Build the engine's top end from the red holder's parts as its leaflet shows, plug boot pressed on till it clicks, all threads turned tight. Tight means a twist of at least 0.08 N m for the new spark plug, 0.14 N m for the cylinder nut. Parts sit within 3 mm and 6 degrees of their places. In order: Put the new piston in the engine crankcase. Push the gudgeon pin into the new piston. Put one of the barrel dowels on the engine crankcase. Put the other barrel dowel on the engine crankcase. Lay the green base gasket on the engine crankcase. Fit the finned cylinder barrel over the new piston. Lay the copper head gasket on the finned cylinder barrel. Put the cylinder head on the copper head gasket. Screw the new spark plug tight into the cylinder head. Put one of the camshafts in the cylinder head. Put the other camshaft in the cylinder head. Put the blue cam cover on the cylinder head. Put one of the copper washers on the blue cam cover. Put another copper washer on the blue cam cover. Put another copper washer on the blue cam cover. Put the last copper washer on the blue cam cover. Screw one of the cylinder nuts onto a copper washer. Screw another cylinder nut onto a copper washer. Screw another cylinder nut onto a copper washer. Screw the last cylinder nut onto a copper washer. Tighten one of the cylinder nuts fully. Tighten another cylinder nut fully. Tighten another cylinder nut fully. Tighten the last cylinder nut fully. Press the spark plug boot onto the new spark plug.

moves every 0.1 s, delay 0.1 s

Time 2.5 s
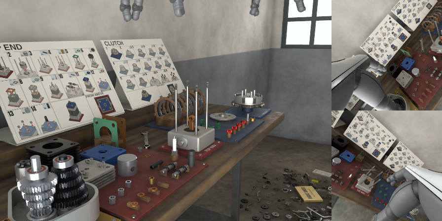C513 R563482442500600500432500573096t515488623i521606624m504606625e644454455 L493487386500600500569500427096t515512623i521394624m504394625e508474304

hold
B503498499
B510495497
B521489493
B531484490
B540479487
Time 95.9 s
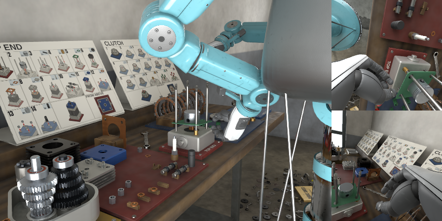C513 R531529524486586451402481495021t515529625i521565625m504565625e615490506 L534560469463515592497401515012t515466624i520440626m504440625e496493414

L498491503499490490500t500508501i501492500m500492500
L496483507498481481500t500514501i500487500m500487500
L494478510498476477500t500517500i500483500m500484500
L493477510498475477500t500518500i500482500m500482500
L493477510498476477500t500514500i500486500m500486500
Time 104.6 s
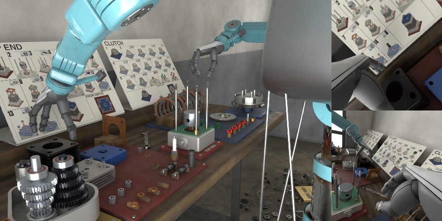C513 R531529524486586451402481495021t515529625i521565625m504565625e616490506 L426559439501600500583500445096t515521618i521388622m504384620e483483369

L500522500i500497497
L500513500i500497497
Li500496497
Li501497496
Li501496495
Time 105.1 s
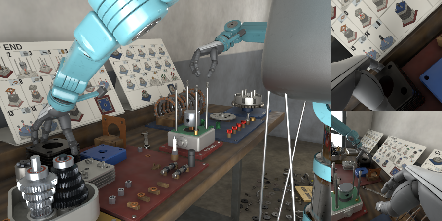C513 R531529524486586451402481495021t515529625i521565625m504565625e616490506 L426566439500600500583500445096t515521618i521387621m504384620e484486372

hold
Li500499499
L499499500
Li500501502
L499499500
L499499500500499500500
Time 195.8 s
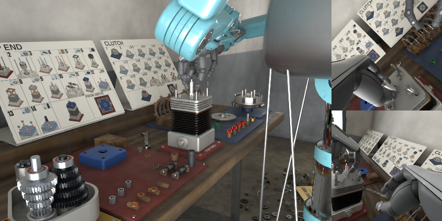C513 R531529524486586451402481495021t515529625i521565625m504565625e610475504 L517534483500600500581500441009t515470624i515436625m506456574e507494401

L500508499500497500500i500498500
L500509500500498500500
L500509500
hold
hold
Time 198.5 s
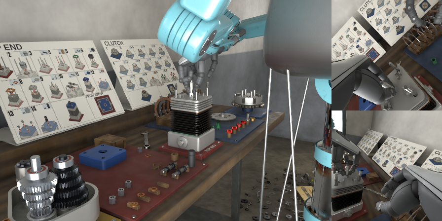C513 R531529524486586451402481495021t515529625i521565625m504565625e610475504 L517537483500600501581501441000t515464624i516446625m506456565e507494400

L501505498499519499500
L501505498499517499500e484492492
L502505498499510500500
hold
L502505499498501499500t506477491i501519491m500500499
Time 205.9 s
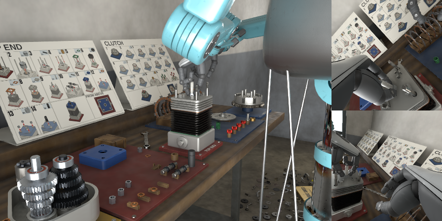C513 R531529524486586451402481495021t515529625i521565625m504565625e611476505 L517538483500600500584500445003t516466624i516441625m506455563e510496401

hold
hold
L500499499500507500500
L500499499500513500500
L500500500500516500500
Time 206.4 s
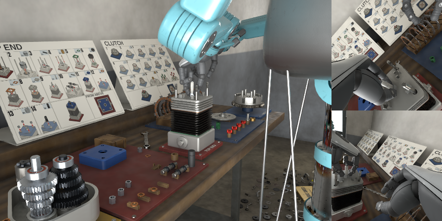C513 R531529524486586451402481495021t515529625i521565625m504565625e611476505 L517538482500600500578500437004t516466624i516441625m506455563e507495399

L500500500500516500500t501481493i503520492
L500499499500516499500t502482493i503519492m500500499e484490492
L500499499500515499500t501485495i502516494
L500500499500510500500t501482493i503520492
Lt501478491i504524489
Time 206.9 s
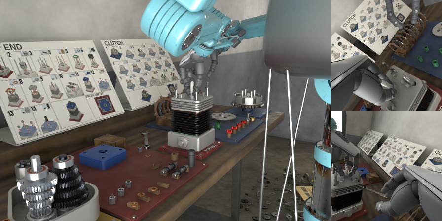C513 R531529524486586451402482495021t515529625i521565625m504565625e610475505 L517538482500600500558500419003t517466624i516441625m506455562e501491395

Lt502474489i505527487
Lt502471487i506530485m500500501
L500499500500501499500t504467483i506535480
L500499500500506500500
L500500499500512500500
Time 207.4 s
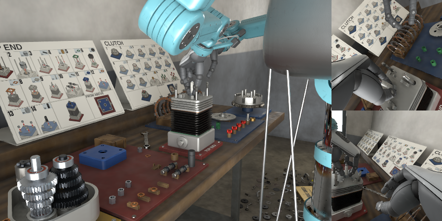C513 R531529524486586451402481495021t515529625i521565625m504565625e610475505 L517538483500600500555500416002t516465623i516441625m506455563e500490395

L500500499500516500500t503473488i506529485m500500499
L500500500500515500500t501481492i504523490m500500498
L500500500500510500500t501483494i504521492m500500499
Lt501484494i503519492
Lt501486495i500517493
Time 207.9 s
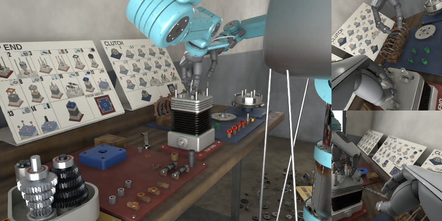C513 R531529524486586451402482495021t515529625i521565625m504565625e610475504 L517538483500600500537500407003t516466623i519441626m506455562e495487393

Lt502482493i501521491m500500501
Lt502485495i501517493
L500499499500498500500t501495499i500506498
L502500500500495500500t500501500i499499500m500500499
L501500500500489500500t501501500i500499500m500500499
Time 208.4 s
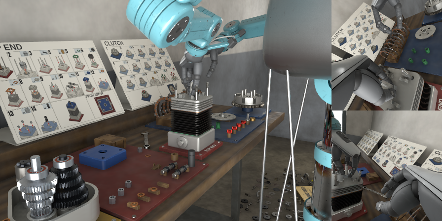C513 R531529524486586451402482495021t515529625i521565625m504565625e610475505 L517538483500600500540500408005t514467624i518440626m506455562e496488393

L500500500500481500500t501502500i500498500
L500500500500471500500t501502500i499498500e521514513
L500500500500464500500t501505500i499495500m500501502
L500500501500460500500t501505500i499495499m500502506
L501500501499459500500t500504500i498497499m500501508
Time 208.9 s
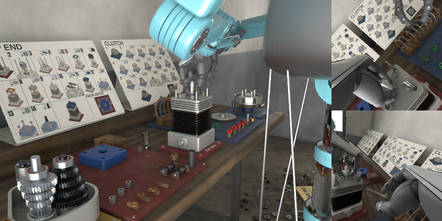C513 R531529524486586451402482495021t515529625i521565625m504565625e610476505 L517538483501600500582499443012t516472624i517435626m506456564e509495400

L500500500499459501500t500501501i498499500m500501509e534508529
L500500500500462501500m500500507
L500499501500477501500m500500507
L500500501499492500500m500499505
Lm500499505
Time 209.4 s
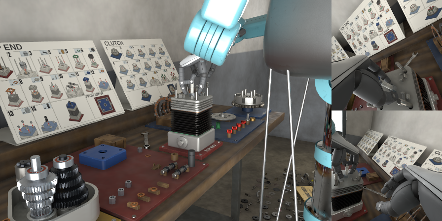C513 R531529524486586451402481495021t515529625i521565625m504565625e610475504 L517538482501600500600499491013t516473625i516433626m507457573e521498410

L499502501m499499504
L500501501500501501500t500496500i500504500m499500501
L500500500500506501500t500494500i500506500m500500499
L500500500500511500500i500506500m500500498
L501500501500513500500t499495500i500506500
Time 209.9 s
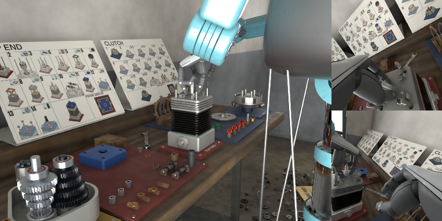C513 R531529524486586451402481495021t515529625i521565625m504565625e610475505 L517538483500600500598500483007t516468625i516438626m506456576e520498409

L501500500500512500500t499500500i500506500
L501500500500508500500t500493498i501507498
Lt502479492i504521491m500500497
Lt503467485i506531483
Lt504463481i507536479m500500497
Lm500500497
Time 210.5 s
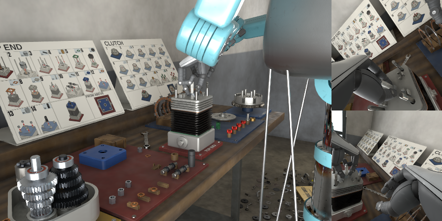C513 R531529524486586451402482495021t515529625i521565625m504565625e610476504 L517538482500600500596500471002t516465624i516441625m506456572e517498406

Lm500500497
L501499500500505499500t504465482i507535480m500500497
L501499500500510499500m500500497
L500500500500512500500t504468484i507533482m500500497
L500500500500511500500t503467483i507534481m500500497
L501499500500507500500t503465482i508535480m500500497
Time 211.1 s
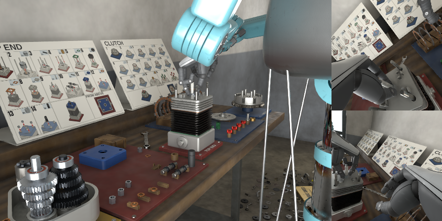C513 R531529524486586451402481495021t515529625i521565625m504565625e610475505 L517538483500600500591500458002t517465624i516441625m506455568e514497403

L501499500t502465482m500500497e495498500
Lm500500497
hold
hold
L500500500500505500500
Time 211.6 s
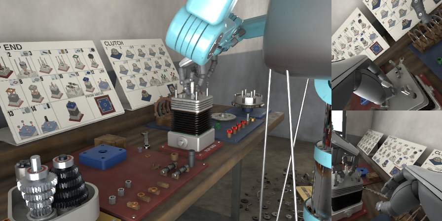C513 R531529524486586451402482495021t515529625i521565625m504565625e610476505 L517538482500600500589500455002t518465624i516441625m506455564e512497403

L500500500500510500500
L500499500500512500500
L501499500500511500500t500466482m500500499
L501500500500507500500
hold
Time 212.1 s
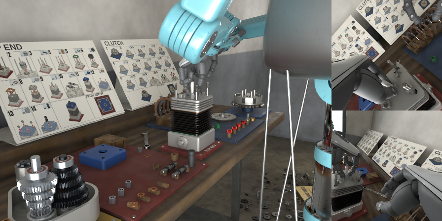C513 R531529524486586451402482495021t515529625i521565625m504565625e610476505 L517538482500600500581500441002t520465624i516441625m506455563e508495400

Lt498466483
hold
L501499500500501500500
L501499500500506500500
L501500500500510500500t497467483i508536479
L501500500500512499500
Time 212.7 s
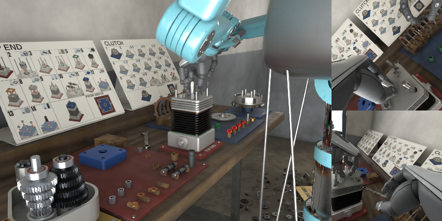C513 R531529524486586451402482495021t515529625i521565625m504565625e610476505 L517538482500600499576500436002t520464624i516441625m506455563e507495399

L501499500500512499500
L501499500500508500500
hold
hold
L501500500500504499500t496467483
